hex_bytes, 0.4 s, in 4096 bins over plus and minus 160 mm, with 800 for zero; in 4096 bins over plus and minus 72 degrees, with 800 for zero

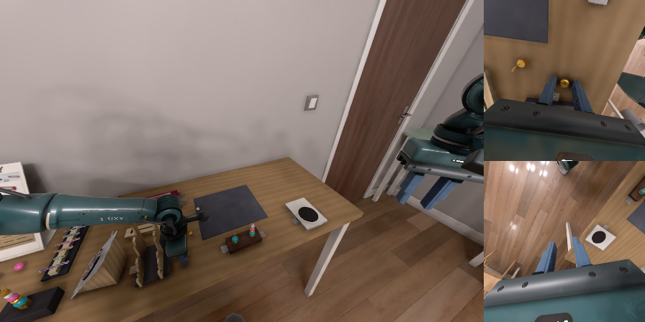R 360 241 245, 0 100 1, -92 -1 38, 31. L -187 528 289, 0 100 1, 29 1 -96, 31. Base. Camera 541, 0 52 86, 100 0 0

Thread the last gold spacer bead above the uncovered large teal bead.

800800800800800800B60800800800800800800E1A800800800
